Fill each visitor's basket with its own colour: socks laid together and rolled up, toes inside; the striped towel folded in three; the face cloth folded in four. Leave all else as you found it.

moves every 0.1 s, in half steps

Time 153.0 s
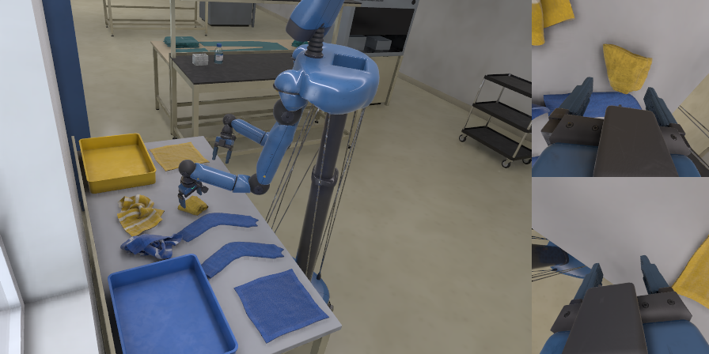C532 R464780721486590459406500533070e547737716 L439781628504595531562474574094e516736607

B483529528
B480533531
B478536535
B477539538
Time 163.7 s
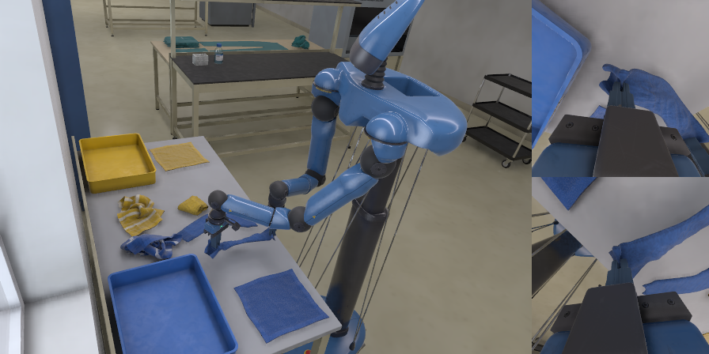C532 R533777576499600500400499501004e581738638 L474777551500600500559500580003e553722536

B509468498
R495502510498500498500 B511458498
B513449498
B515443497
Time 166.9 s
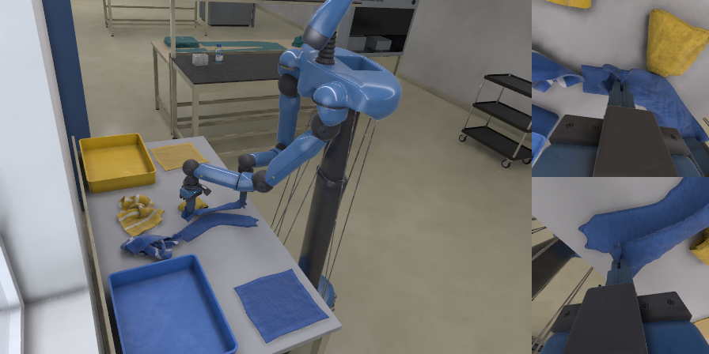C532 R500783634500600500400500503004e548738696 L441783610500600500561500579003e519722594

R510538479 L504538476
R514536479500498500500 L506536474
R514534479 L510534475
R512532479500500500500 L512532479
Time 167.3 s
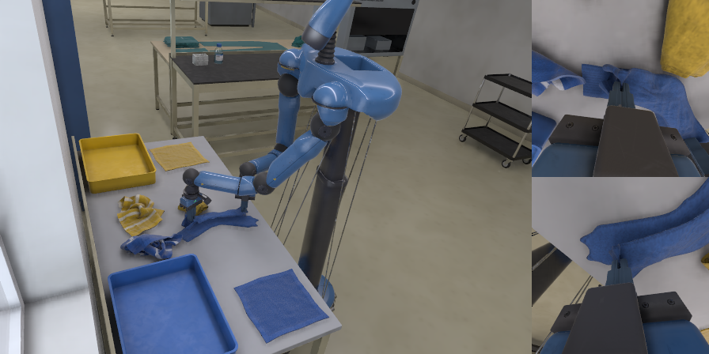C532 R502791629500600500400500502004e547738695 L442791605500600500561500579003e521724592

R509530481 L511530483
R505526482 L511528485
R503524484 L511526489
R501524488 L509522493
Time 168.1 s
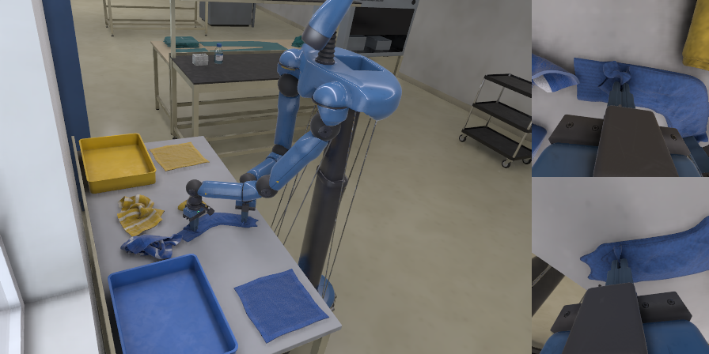C532 R503802624500600500400500502004e545738692 L446801601500600500561500579003e523726590

hold
L502502500
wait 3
R502500500500500500510 L500502498500500500510
R506500500500500500508 L498502496500500500508
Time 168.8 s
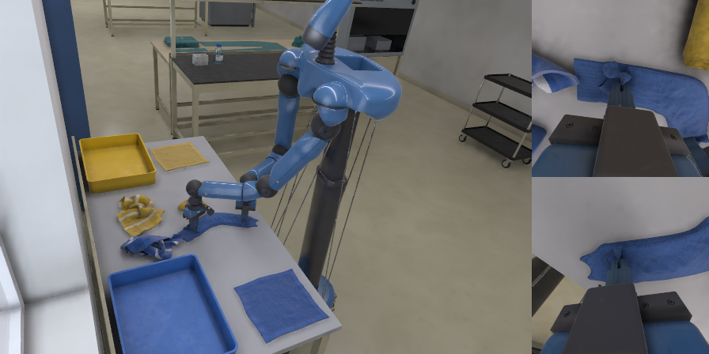C532 R504802624500600500400500502004e545738692 L446802601499600500561500579003e523726590

R510500501 L496502494
R510502499500500500514 L493502491500500498514
R510502499 L493502489
R510500501500500500515 L493502489500500500515
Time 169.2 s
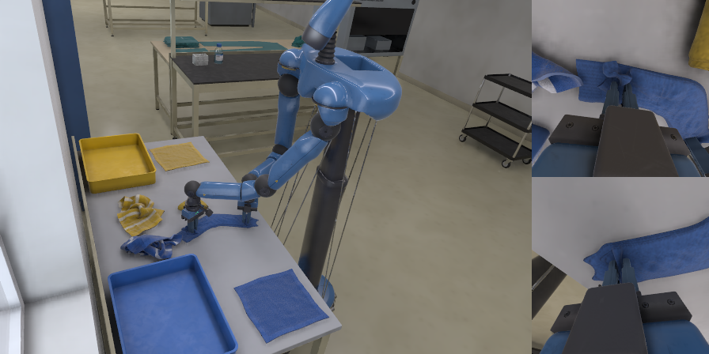C532 R506802623500600500400500502015e545738693 L444802599500600500561500579011e522725590

R512500501 L493500491
R510500501500500500512 L494500494500498500523
R508500501 L494502494
R508500499500500500507 L494502494500500500508
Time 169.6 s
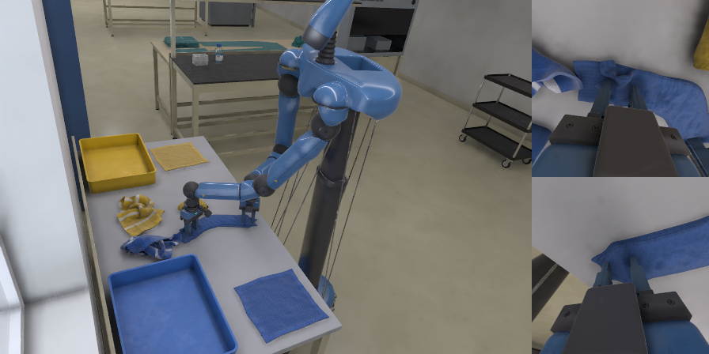C532 R508802624499600500400499502041e546738694 L443802597500600500561500579041e520724589

R506500498 L494500494
R504500498500500498508 L496500496500500500507
R504500500 L498500496
R504498500
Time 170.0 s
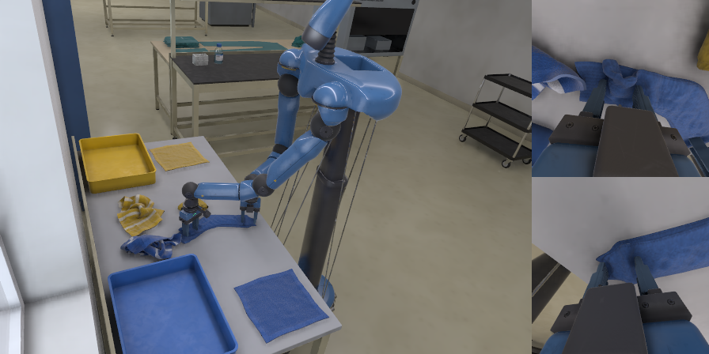C532 R509802623500600500400500502050e546738694 L442802596500600500561500579049e520723589

R502494500 L500496498
R502488500 L500488500
R502480500 L498478500
R502470500500500500503 L498470500500500500503
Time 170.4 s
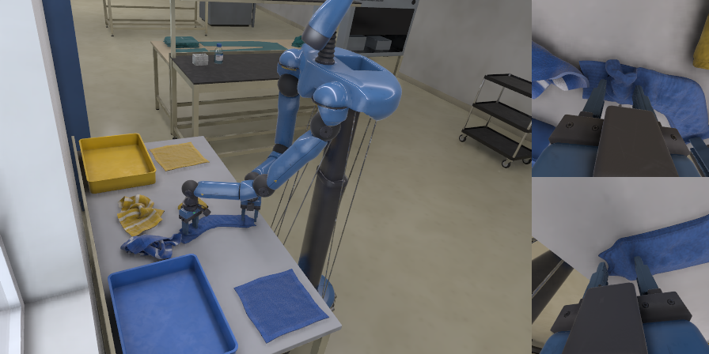C532 R509798624500600500400500502050e546738695 L442798596500600500561500579049e520724589

R500462500 L500462500
R500460500 L502460500
R500466500 L500466500
R500476498 L500474500
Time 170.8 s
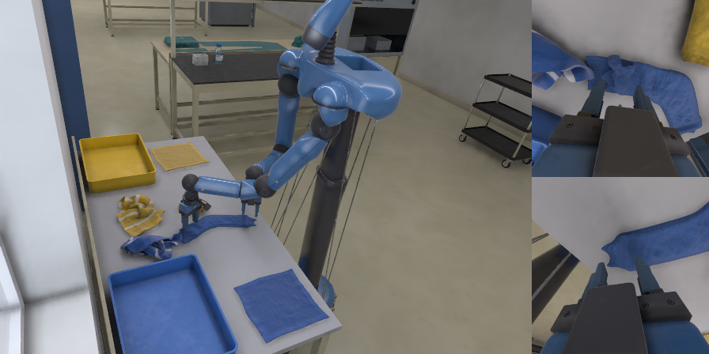C532 R509791624500600500400500502053e546738695 L442791596500600500561500579052e521725589

R500486498 L500486500
R500496500
hold
hold
L500498500
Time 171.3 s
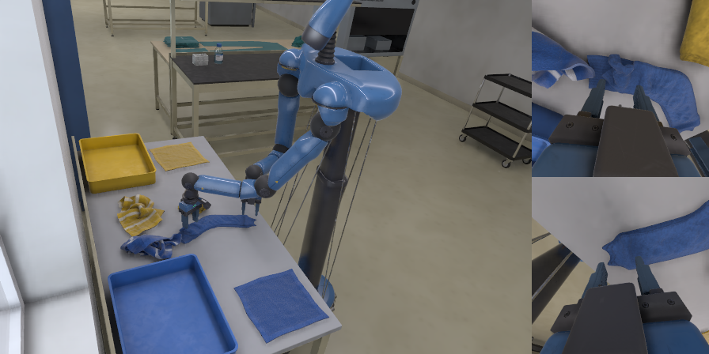C532 R509790623500600500400500502053e546738694 L442790596500600500561500579052e522725589

R500492500e500492500 L500492500e502494500
R500482500e500482500 L500482500e502484500
R500480500e500480500 L500480500e500480500
R502490500e500488500 Le500488500
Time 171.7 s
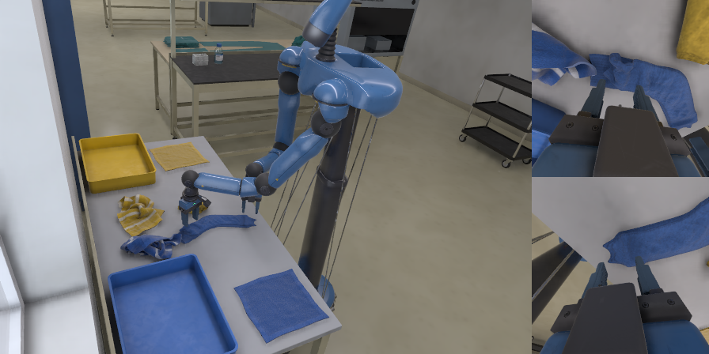C532 R509787623500600500400500502053e546735694 L442787596500600500561500579052e522722589

hold
hold
hold
R498504500500500502497 L509494489502502500503
R498510502500498504500 L518490477504506502507
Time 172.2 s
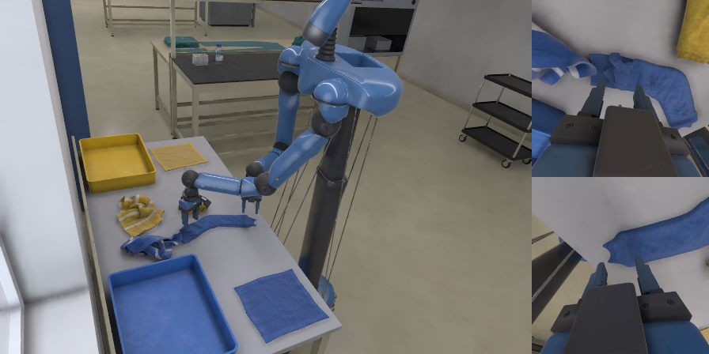C532 R509787623500600500400500502053e546735694 L443786595500600501561499579052e522722588

R498516502500496504500 L527488466504508502500
R498520502500496504500 L531484456506510502512
R498524502500496506491 L535484454506512502500
R498524502500494506487 L535488454506512502505
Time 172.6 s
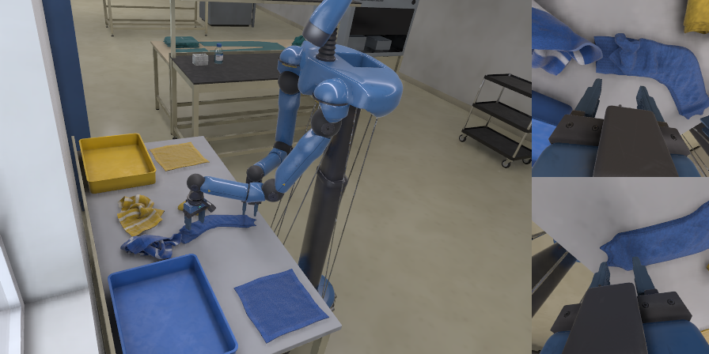C532 R509791624496600500400496499042e546735696 L449783587498600505567498574064e530726584

R498522502500494504500 L535490454506510502500
R498520502500496504500 L537490455508510503505
R498520500500498504500 L537492457508512503500
R500518500500498504500 L539494459506512502504
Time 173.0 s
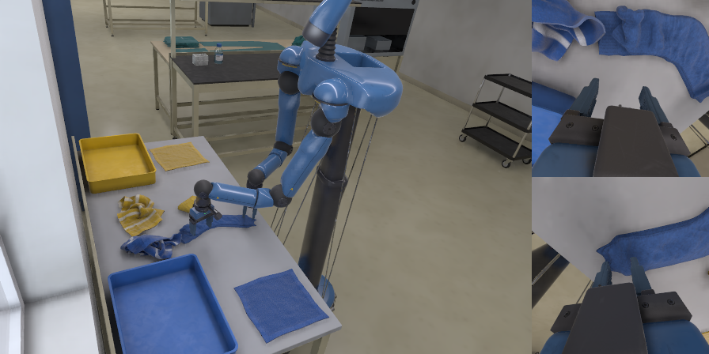C532 R508796624493600500400493496037e546735697 L457781577496599511573495568074e539730580

R500518500 L543494461506510502500
R502518500500500502497 L545496463508510503505
R502516500 L549496465508510503500
R502516500 L548496467508510505500
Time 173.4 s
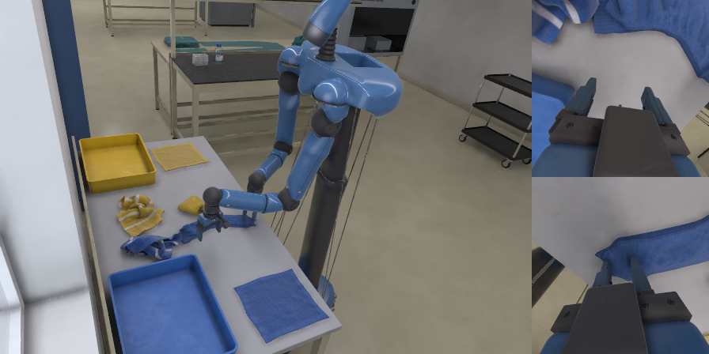C532 R508800624492600500400492496034e546735697 L467780568495598517579494561083e547732578

R502512500 L542498475506508502500
R502508500500500502500 L529500482504506500500
R500504500 L515500491
L504500498500502500503
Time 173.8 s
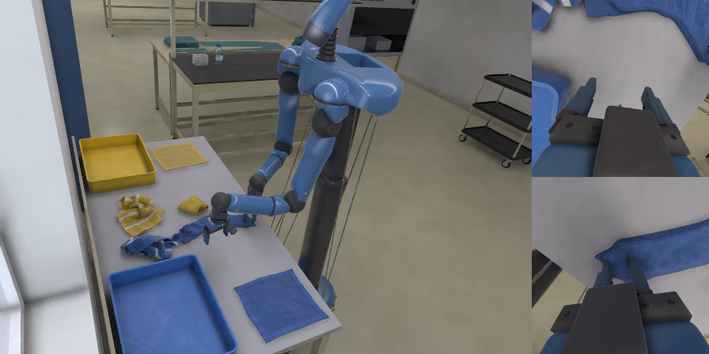C532 R509802624491600500401491496034e546735697 L474780564494598520582493557083e552733578

hold
R500502500
L500500500
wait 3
R500504500500500500490
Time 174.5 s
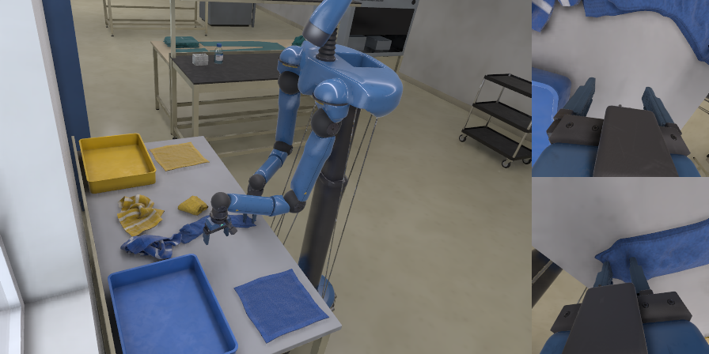C532 R509802624491600500401491496034e546735697 L474780564494598520582493557086e552733578

R500504500500500500490
R498504500500500500490
hold
R498502502500500500497
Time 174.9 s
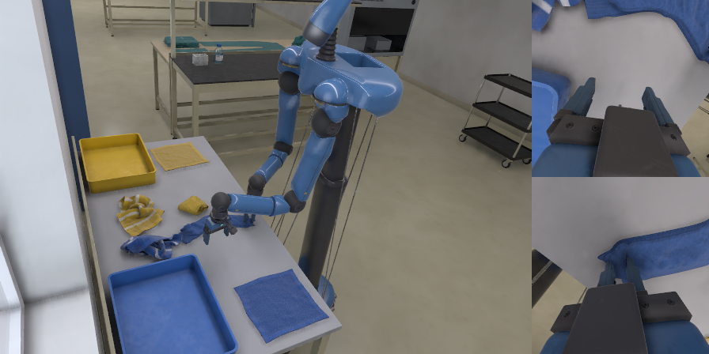C532 R509802624491600500400491496024e546735697 L474780564494598520582493557086e552733578

hold
R496502500500500500495
R494502500
R494502502500500500495
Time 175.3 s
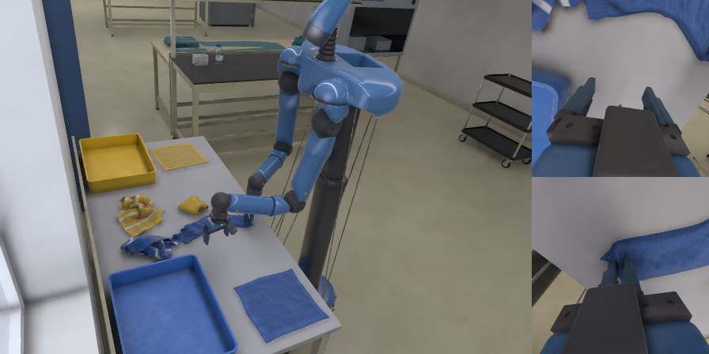C532 R508802624491600500400491496016e546735696 L474780564494598520582493557086e552733578

R494502502
R494502502500500500496
R492502499
R492502499
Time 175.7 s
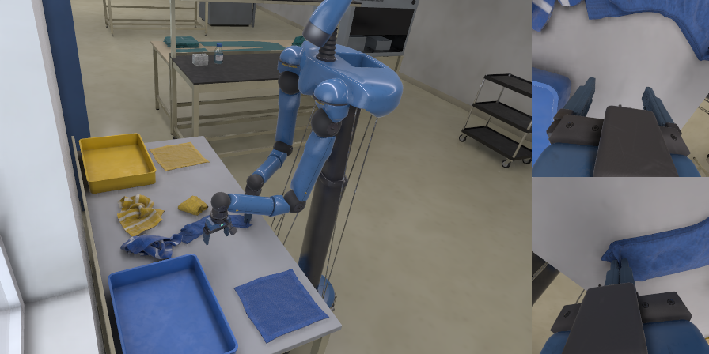C532 R506802624491600499400491496006e546735696 L474780564494598520582493557086e552733578

R492502501
R494502502
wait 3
R498502500
hold
hold
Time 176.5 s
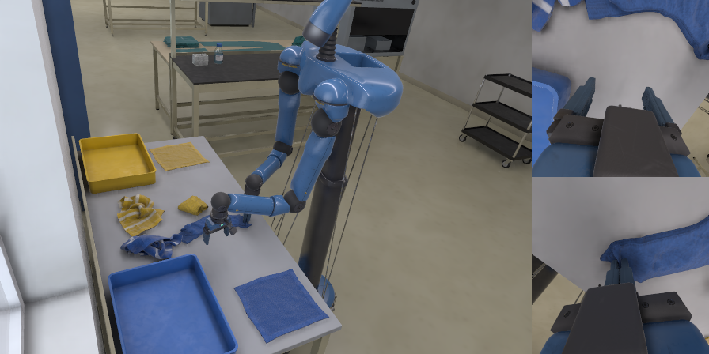C532 R505802624491600499400491496006e546735695 L474780564494598520582493557086e552733578

hold
R498496502498500496500
R496488502495500488500
R496478500493500479495
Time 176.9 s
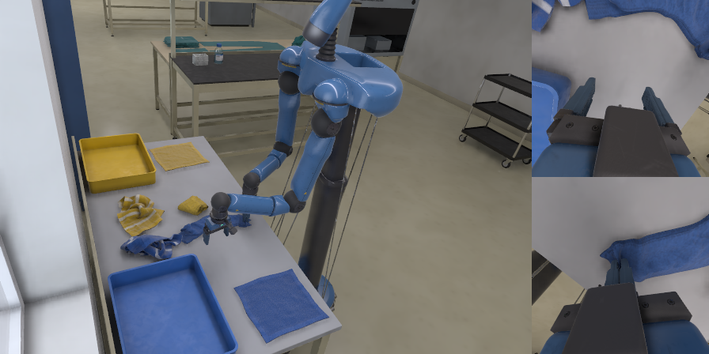C532 R505801624496600498400496496006e546735695 L474780564494598520582493557086e552733578

R494472500492502473500
R492474499492502471500
R492478499492500471500
R492486499492500471500
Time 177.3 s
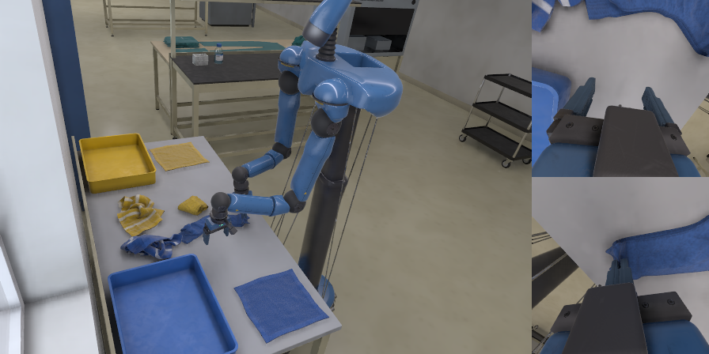C532 R503795624519598491402519496004e544735691 L474780564494598520582493557086e552733578

R490492499494502471500
R490494499494504471500
R490494501494504471500
R488494499494502471500
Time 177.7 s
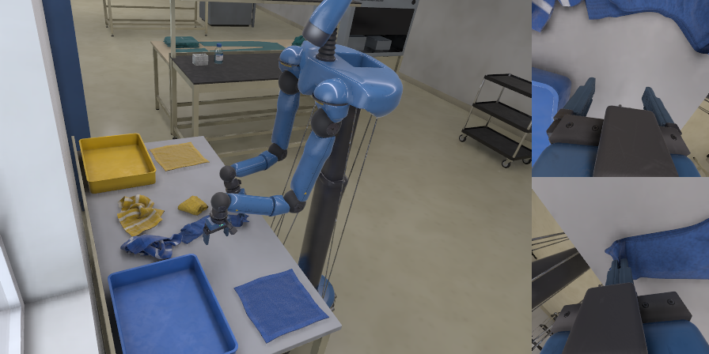C532 R501794624540591486408540497004e539735685 L474780564494598520582493557086e552733578

R488494499494502471500
R488494499496504472500
R488494499496504472500
R486496499496502472500
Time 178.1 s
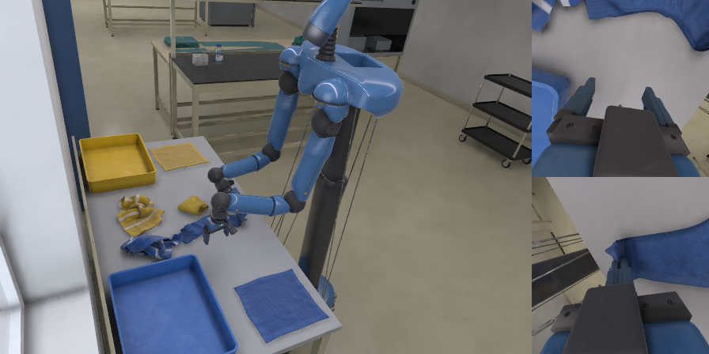C532 R498793624558579481419558497004e530734680 L474780564494598520582493557086e552733578

R486498501496502472500
R486502501498504470500
R486508499498502470500
R484512499498502472500
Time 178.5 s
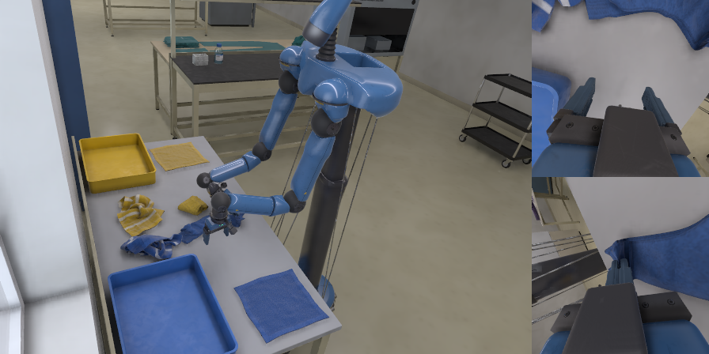C532 R495794623574564479434575497004e518731674 L474780564494598520582493557086e552733578

R484514499500502472500
R488514499502502478500
R492510499501502484500
hold
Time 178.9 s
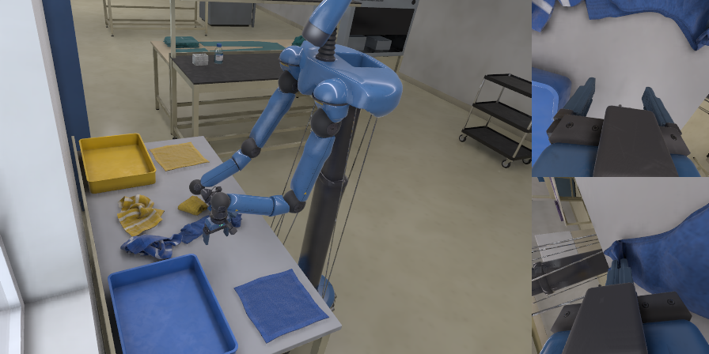C532 R492797623583551478447585498004e504724668 L474780564494598520582493557086e552733578

R500500502500500498500
hold
hold
hold
hold
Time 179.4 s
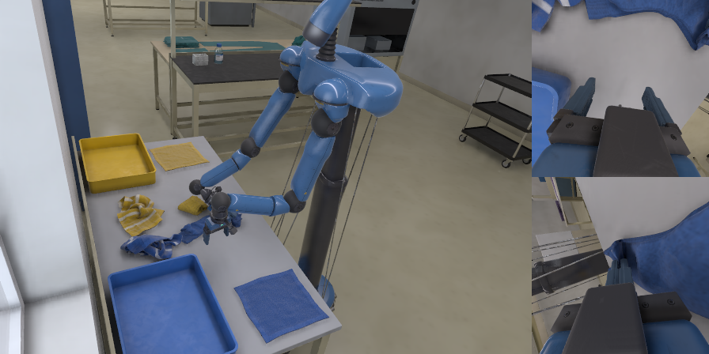C532 R492797623583552478447585498004e504724668 L474780564494598520582493557086e552733578

hold
R500498500500500500510
R500496500500500500512
R498494500
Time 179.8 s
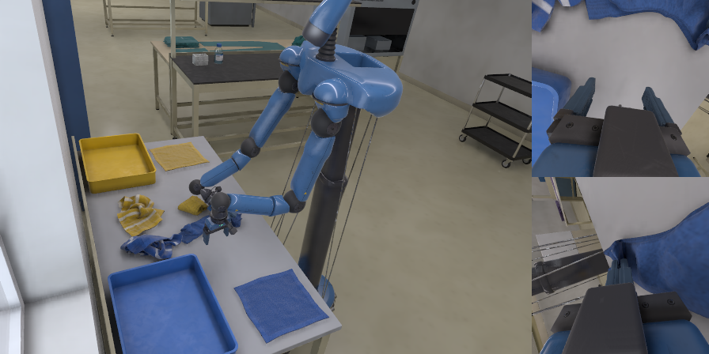C532 R492796623583552478447585498004e504724668 L474780564494598520582493557086e552733578

R496494500500500500516
R494494500500500502500
R492492499500500504500
R486492501499500508500
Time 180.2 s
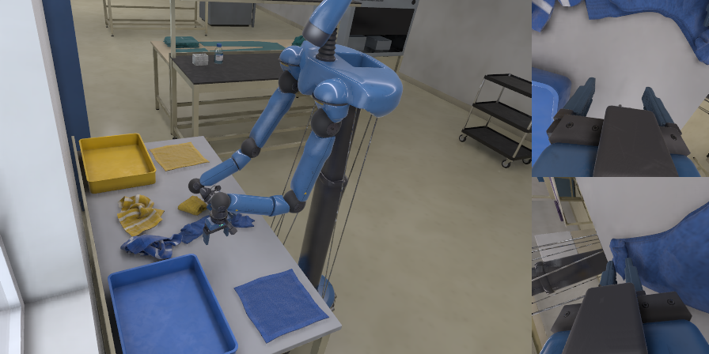C532 R491795623582552478446584498020e504724669 L474780564494598520582493557086e552733578

R478488500499500512500
R476486498499500512500
R476484498499500512505
R482484499499500516500
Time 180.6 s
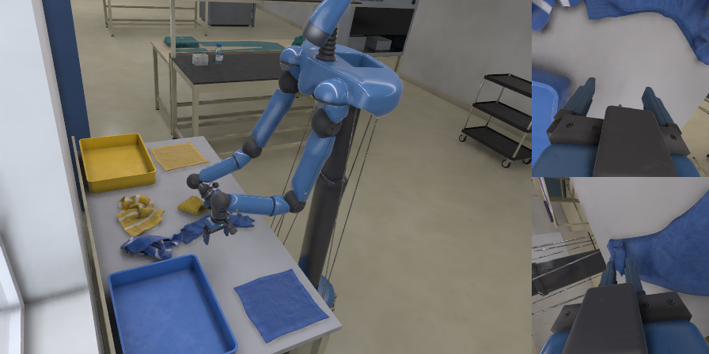C532 R486793623577559477439579498020e506725670 L474780564494598520582493557086e552733578

R490486499499500520511
R498486500498500524500
R504486500500500530505
R510486501500500532500
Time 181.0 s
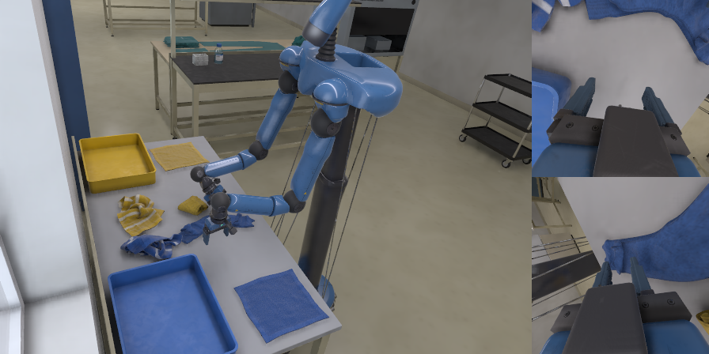C532 R484789623564573477424565497036e516730674 L474780564494598520582493557086e552733578

R512486501498500530506
R512488501498500530500
R514492501500500532505
R514496499500500532500
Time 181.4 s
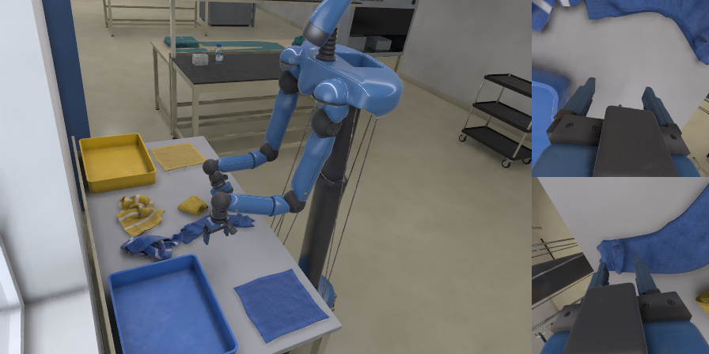C532 R487787623544586476411545497047e529734680 L474780564494598520582493557086e552733578

R516498499498500530503
R518500501498500530500
R520502501500500530503
R522502502500500532500
